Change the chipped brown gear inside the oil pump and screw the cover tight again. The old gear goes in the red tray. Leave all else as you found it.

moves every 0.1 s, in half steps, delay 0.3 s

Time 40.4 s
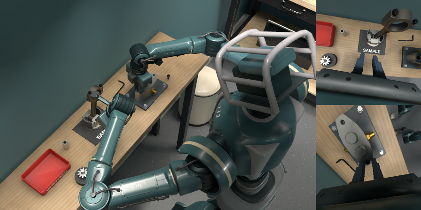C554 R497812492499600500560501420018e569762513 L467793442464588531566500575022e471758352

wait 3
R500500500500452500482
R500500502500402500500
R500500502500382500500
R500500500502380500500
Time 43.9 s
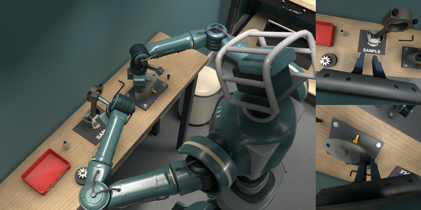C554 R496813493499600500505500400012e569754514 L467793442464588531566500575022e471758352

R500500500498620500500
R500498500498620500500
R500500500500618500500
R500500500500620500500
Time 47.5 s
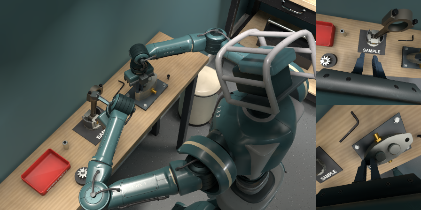C554 R497813493499600499575501566012e569759513 L467793442464588531566500575022e471757352

R500500500502380498500
R500500500502380500500
R500500500500380500500
R500500500500380500500
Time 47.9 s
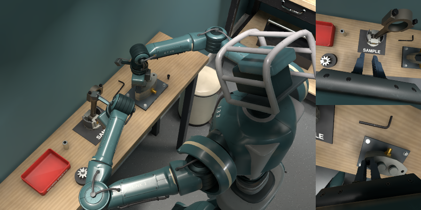C554 R497813493499600500497500600012e569758513 L467793442464588531566500575022e471757352

R500500500502380500500
R500500500502380500500
R500500500502380500500
R500500500500380498500
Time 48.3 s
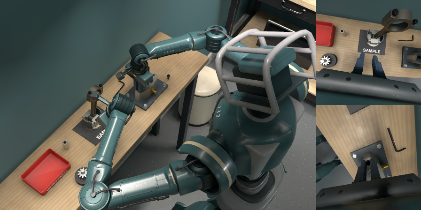C554 R497813493499600500421499561012e569757514 L467793442464588531566500575022e471757352

R500500500500380498500
R500500500502380500500
R500500500502380500500
R500500500502380500500
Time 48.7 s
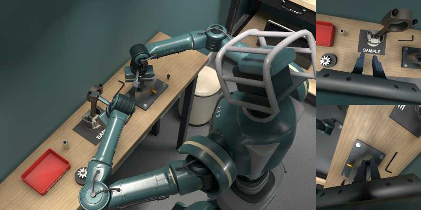C554 R497813493499600500402499478012e569755514 L467793442464588531566500575022e471757352

R500500500502380500500
R500500500502388500500
R500500500500430498500
R500500500500474498500
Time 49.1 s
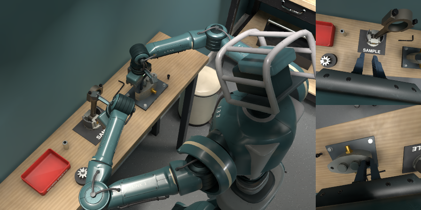C554 R497813493498600500455499411012e569755514 L467793442464588531566500575022e471757352

hold
hold
R500500500500548500510
R500500500500598500506
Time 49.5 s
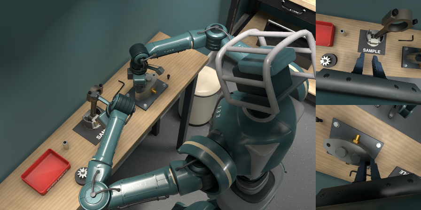C554 R497813493499600499506499400012e569754514 L467793442464588531566500575022e471757352

R500500500500620502500
R500500500500620502500
R500500500498620500500
R500500500498622500500
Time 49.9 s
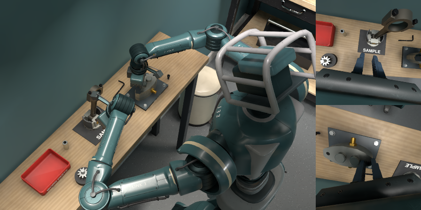C554 R497813493499600500473499404021e569755514 L467793442464588531566500575022e471757352

R500500500500620500500
R500500500500620500500
R500500500498620500500
R500500500498620502500
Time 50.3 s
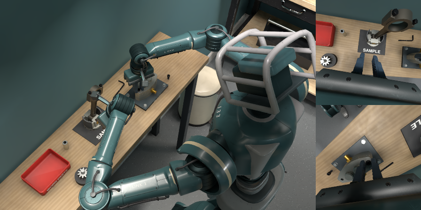C554 R497813493499600500409499460018e569755514 L467793442464588531566500575022e471757352

R500500502500620502500
R500500500500620500500
R500500500498620500500
R500500500498620500500
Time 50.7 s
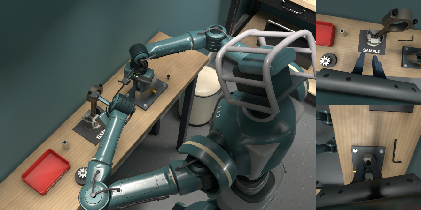C554 R497813493499600500410499545018e569756514 L467793442464588531566500575022e471757352

R500500500500620500500
R500500498500620500500
R500500498500622500500e504512499
R500500502500620502500
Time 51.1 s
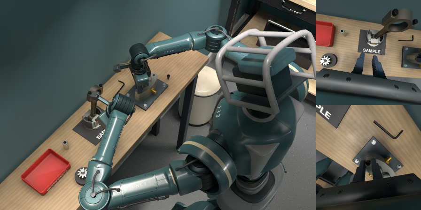C554 R497813493499600500477500597018e569757514 L467793442465588531566500575022e471757352

R500500502500620500500
R500500500498620500500
R500502498498620500500
R500500500500620500500
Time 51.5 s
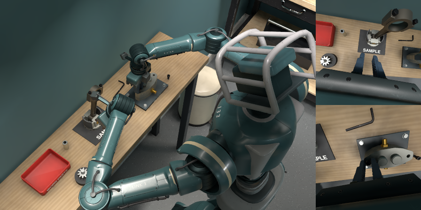C554 R497813493499600500561501579018e569759513 L467794442465588531566500575022e471757352

R500500500500618500500
R500500500500620500500
R500500500500622500500
R500500500500606502482
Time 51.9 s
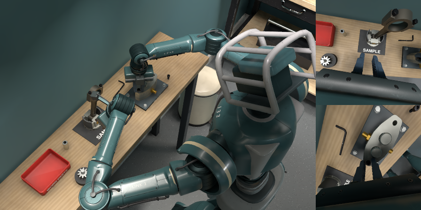C554 R496813493499600500600501504018e569760513 L467793442464588531566500575022e471757352

R500500500500524500500
R500500500500434500500
R500500500500388500500
R500500500500380500500
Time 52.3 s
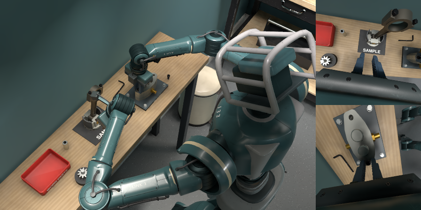C554 R496813493499600500569501428016e569761513 L467793442464588531566500575022e471757352

R500500500502378500500
R500500500502380500500
R500500500502380500500
R500500500500380500500
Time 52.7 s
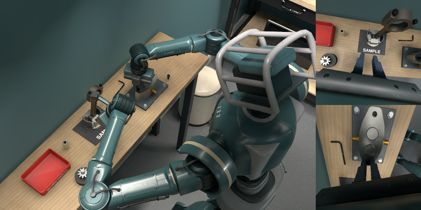C554 R497813493499600500599501484012e569760513 L467793442464588531566500575022e471757352

R500500500500378498500
R500500500502380500500
R500500500502380500500
R500500500502380500500
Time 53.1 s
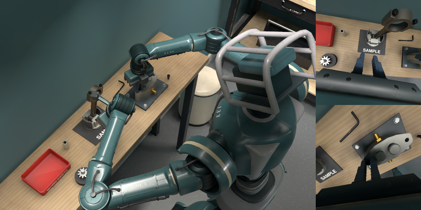C554 R497813493498600500575501566012e569759513 L467793442464588531566500575022e471757352

R500500500502380500500
R500500500500380500500
R500500500500378498500
R500500500502378500500
